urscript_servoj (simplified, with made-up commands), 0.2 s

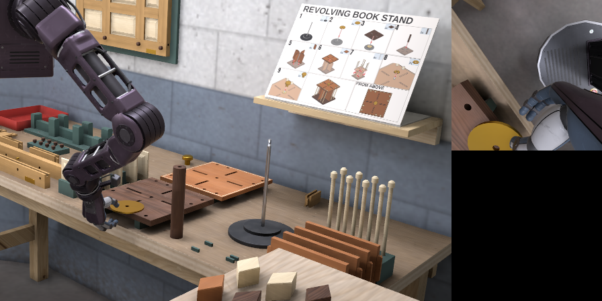R joints 39 38 -124 111 -22 -57 -86, 273 -63 44, 76 55 -34, -28 -20 -94, 30, tips 12 18 104, 20 60 105, 6 61 105, -8 34 56, -18 33 50. Torso joints 787. Base. Camera -316 -1619 696, 49 83 -27, 87 -49 6
servoj([0.6835, 0.6657, -2.1691, 1.9322, -0.3781, -0.9922, -1.5073])
rq_move(161)
set_thumb([0.012, 0.018, 0.104])
set_index([0.020, 0.060, 0.105])
set_middle([0.006, 0.061, 0.105])
set_ring([-0.008, 0.034, 0.056])
set_little([-0.018, 0.033, 0.050])
set_torso([0.787])
set_base([0.000, 0.000, 0.0000])

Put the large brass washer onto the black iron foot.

servoj([0.7071, 0.6352, -2.1558, 1.9120, -0.3295, -0.9829, -1.5220])
rq_move(160)
set_thumb([0.012, 0.018, 0.105])
set_middle([0.005, 0.061, 0.105])
set_little([-0.018, 0.033, 0.051])
